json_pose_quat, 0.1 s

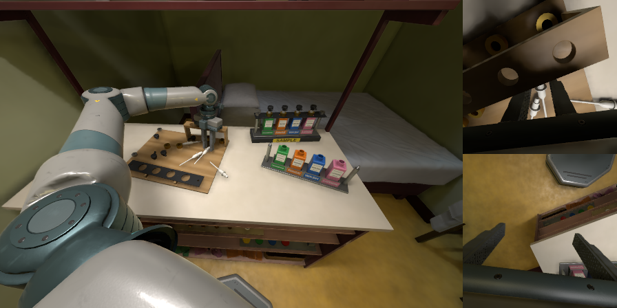R 439 -282 258, 0 0 -100, 0 100 0, 128. L 545 473 30, -15 -1 -99, 6 -100 0, 33. Base. Head 34 44. Camera 123 47 554, 59 40 -70, 56 -83 0
{"right": {"position": [0.439, -0.282, 0.258], "rotation": [0.001, 0.000, -1.000, 0.000], "gripper": 0.128}, "left": {"position": [0.545, 0.473, 0.030], "rotation": [0.002, 0.997, 0.031, -0.075], "gripper": 0.033}, "base": [0.000, 0.000, 0.000], "head": [0.594, 0.769]}

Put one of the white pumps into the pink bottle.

{"right": {"position": [0.438, -0.283, 0.258], "rotation": [0.000, 0.000, -1.000, 0.000]}, "left": {"position": [0.544, 0.474, 0.026], "rotation": [0.003, 0.997, 0.032, -0.074]}}
